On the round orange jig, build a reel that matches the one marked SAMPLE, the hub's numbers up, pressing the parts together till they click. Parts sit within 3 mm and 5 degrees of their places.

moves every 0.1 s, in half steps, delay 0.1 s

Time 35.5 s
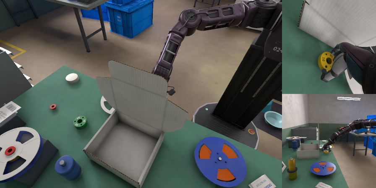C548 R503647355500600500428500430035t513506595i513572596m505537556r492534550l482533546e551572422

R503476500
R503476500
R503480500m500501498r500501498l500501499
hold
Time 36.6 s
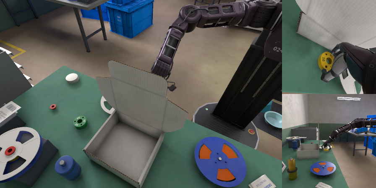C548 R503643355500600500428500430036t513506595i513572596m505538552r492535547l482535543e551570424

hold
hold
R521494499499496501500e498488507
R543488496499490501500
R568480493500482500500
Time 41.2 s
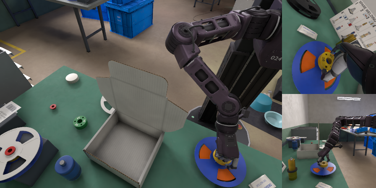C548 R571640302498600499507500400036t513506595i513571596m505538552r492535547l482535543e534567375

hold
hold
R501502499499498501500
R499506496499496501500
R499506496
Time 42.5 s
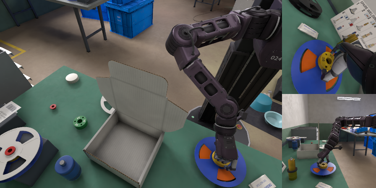C548 R571642302497600499509499400036t513507595i513572596m505538552r492535547l482535543e534568375

R500500497
R501502499
R504504502
hold
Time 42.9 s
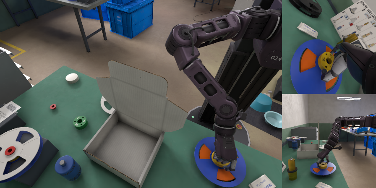C548 R570642301497600499509499400036t513507595i513572596m505538552r492535547l482535543e534569374

hold
hold
hold
R501506501t500517498i502483495m500500501r500501501l500500501
R501514501t501527495i504474491
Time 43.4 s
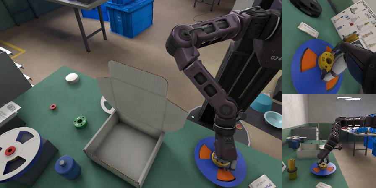C548 R571643302497600499509499400035t513507595i513571596m505538553r492535547l482535543e534569374

R501516501t502531493i504471489
R501520501i504472489
R501522501t503530493r500500499l500500499
R499524501i505473490m500500499
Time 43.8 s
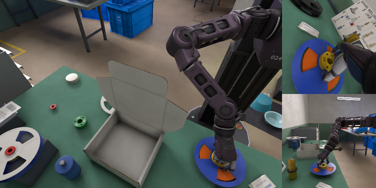C548 R571644301497600498509498400034t511507594i512570594m505538553r492536548l481535543e534570374

R499524501t504530493i505474492
R500520503
R500512503
R503504503503498500500
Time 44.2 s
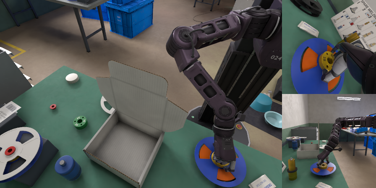C548 R570644301497600498508498400034t512507593i515570594m505538552r492536547l481535543e534570374

R503500503
R501498501
hold
hold
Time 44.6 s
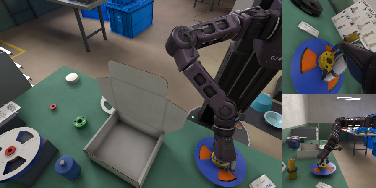C548 R570644302497600499509499400034t511507594i516570594m505538552r492536547l481535543e534569374

R504498502t503522496i500478494
Rt501508500i500492499
R503496500t500499502i500501502
R503494500t499498503i501503504
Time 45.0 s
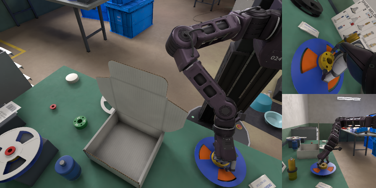C548 R571643302497600499509499400037t511506595i515572596m505538552r492536547l481535543e534569374

R503492500t499496507i501503507
R501490501t501495506i500505507m500499504r500499504l501499503
R501482501t502495505i499505505m500500505r500499503l500499502
R503472503t502497501i498503501m500501506r500498506l501498505
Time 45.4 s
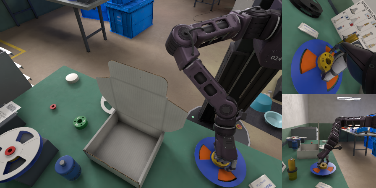C548 R571641302497600499509499400044t511501601i515578603m505537555r492535549l482534545e534568375

R510466513500494500500m500500505r500500503l500499503
R518466530501488499500m500500504r500500503l500500503e492476524
R531466550501478499500i499500500m500499503r500500502l500500502e489476535
R539468565500472497500
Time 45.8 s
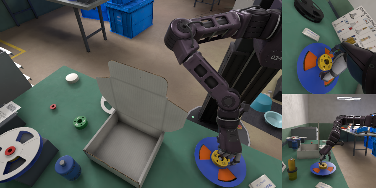C548 R575633309498600499521499402046t512499601i513579603m505537561r492534554l482533548e532563380

R535474558502476496500m500499501r500499502l501499502
R524482540503484497500m500500501
R514492517503492500500
hold
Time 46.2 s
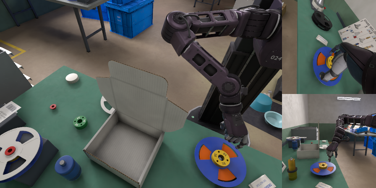C548 R579630317499600500531500405046t512499601i513579603m505537562r492534555l482532550e531562386

R503500500
hold
hold
B499497501
B496491503
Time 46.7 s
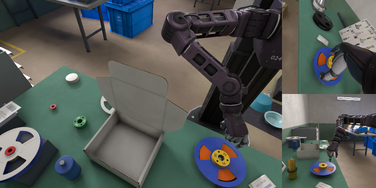C548 R579630317499600500531500405046t512499601i513579603m505537562r492534555l482532550e530562386

B493484504
B491478506
B488472508
B486467509
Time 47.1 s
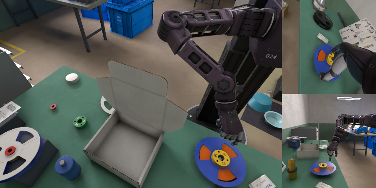C548 R573630322499600500533500405046t512499601i513579603m505537562r492534555l482532550e523562390

B484462510
B482456512
B480451514
B478448515
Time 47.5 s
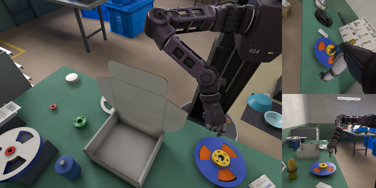C548 R562630330499600500535500406046t512499601i513579603m505537562r492534555l482532550e507562398

B477445515
B476441516
B475439517
B474437518
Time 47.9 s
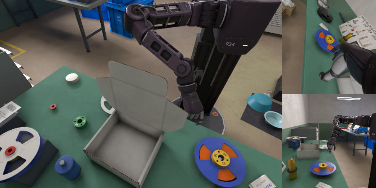C548 R542630344499600500541500409046t512499601i513579603m505537562r492534555l482532550e486562408

B475438518
B474436518
B474436517
B474437517
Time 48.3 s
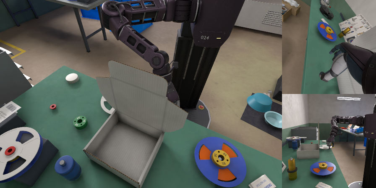C548 R521630356499600500546500411046t512499601i513579603m505537562r492534555l482532550e462562417

B475439517
B476442517
B477446515
B478448514
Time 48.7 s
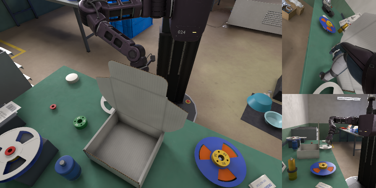C548 R504630366500600500549500413046t512499601i513579603m505537562r492534555l482532550e440562424

B480452513
B482456513
B484462511
B486467509
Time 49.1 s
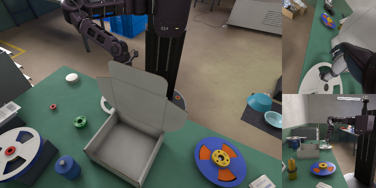C548 R488630373500600500553500415046t512499601i513579603m505537562r492534555l482532550e422562429

B489473507
B492479506
B494484505
B496491503
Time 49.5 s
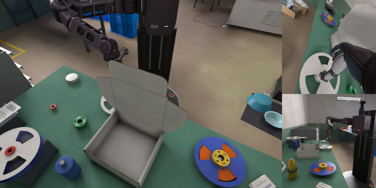C548 R479630377499600500555500416046t512499601i513579603m505537562r492534555l482532550e414562431

hold
hold
hold
hold
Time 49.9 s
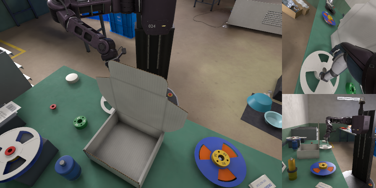C548 R479630378499600500555500417046t512499601i513579603m505537562r492534555l482532550e413562431

hold
hold
hold
R507516496t500501499i500499498
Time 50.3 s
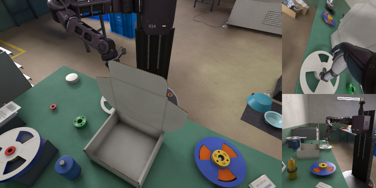C548 R478630378499600500555500416046t512499601i513579603m505537562r492534555l482532550e413562431

R510532493t500505495i500496494
R512538492t500506494i500496494
R512534492499498499500t500505494i500496494
R509522495t500505494i500496494
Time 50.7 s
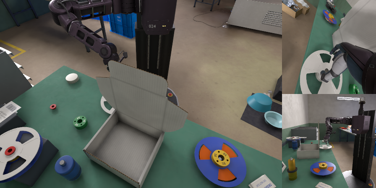C548 R480637376500600500555500417037t512505596i513574596m505537562r492534555l482532550e415565427

Rt500507500i500492499m500500499l500500499
Rt500501498i500498497m499500500l500501500
Rt500500499m500500501
R499500501i500502498m500500501
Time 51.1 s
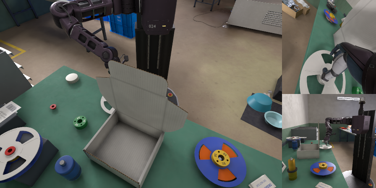C548 R481638375500600500556500417031t513509593i513569592m505537562r492534555l482533550e415566427

R493506504t500499499
R488514508501502501500t500500499
R487522510l500499500
R488524508500502500500e492524515
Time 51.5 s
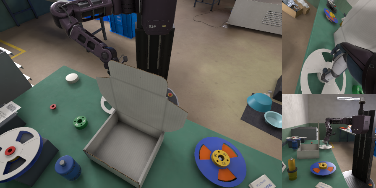C548 R479640377500600500555500417032t513508592i513570592m505537563r492534555l482533550e414568428

R493522504
R497522503
R501518501
R503516500
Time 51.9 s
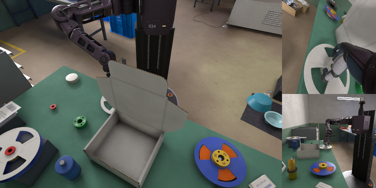C548 R477646377500600500555500416032t513509592i513570592m505537563r492534555l482532550e414571429

hold
hold
hold
Rt500504499i500495499
R501500501t500505499
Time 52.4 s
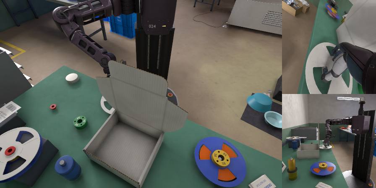C548 R477647377500600500555500416032t513509592i513570592m505537563r492534555l482532550e414572429

hold
Rt501505500i501495500
Rt501504500i501495500
hold
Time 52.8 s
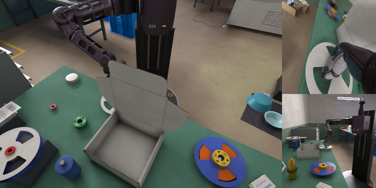C548 R477647377500600500555500416024t513514591i513564591m505537563r492534555l482532550e414572429

Rt500500499i500499500m500500499
Rt500502499i500498499m500500497r500501498l500501498
Rt500500499i500499499r500500498l501500498
R501496501t500502500i500498499m500500497r500500497
